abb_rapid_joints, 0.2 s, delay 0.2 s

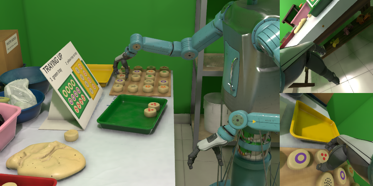R joints 43 32 -17 78 7 -81 52, 601 -438 826, 0 0 -100, 69 -72 0, 66, tips 15 6 124, 21 87 126, 4 88 125. L joints -31 28 -14 129 -9 -52 36, 275 240 695, 0 0 -100, -100 0 0, 96, tips 15 12 123, 21 -106 124, 4 -106 125. Torso joints 277. Base. Camera 560 1309 1449, -3 -92 -39, -100 4 -1
T_ROB_R: MoveAbsJ [42.6,31.7,-16.8,77.6,7.0,-81.5,52.4], vmax, fine, tool0;
T_ROB_R: g_MoveTo 66.1;
T_ROB_R: Set_thumb [14.9,6.3,124.4];
T_ROB_R: Set_index [21.0,87.4,125.6];
T_ROB_R: Set_middle [4.3,87.6,125.4];
T_ROB_L: MoveAbsJ [-30.5,28.0,-13.7,129.2,-8.9,-51.8,35.8], vmax, fine, tool0;
T_ROB_L: g_MoveTo 96.0;
T_ROB_L: Set_thumb [15.2,12.0,123.1];
T_ROB_L: Set_index [21.2,-105.6,124.2];
T_ROB_L: Set_middle [4.1,-106.2,125.3];
Set_torso [277.1];
Set_base [0.0,0.0,0.0];

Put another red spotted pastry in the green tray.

T_ROB_R: MoveAbsJ [41.8,31.0,-17.1,75.6,6.2,-79.0,53.0], vmax, fine, tool0;
T_ROB_R: g_MoveTo 69.1;
T_ROB_R: Set_thumb [14.9,5.2,124.4];
T_ROB_R: Set_index [20.9,88.7,125.6];
T_ROB_R: Set_middle [4.4,89.1,125.4];
Set_base [0.2,0.0,0.0];
